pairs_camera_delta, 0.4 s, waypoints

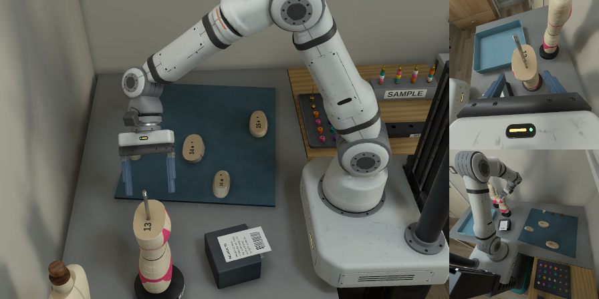R -158 83 1141, 7 100 -2, -99 7 10, 81. Base. Camera 1153, 0 -72 -70

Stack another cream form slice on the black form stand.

position x=+3 y=-64 z=+129 rotation rx=+0.8 ry=+10.9 rz=+13.1 grip=-3
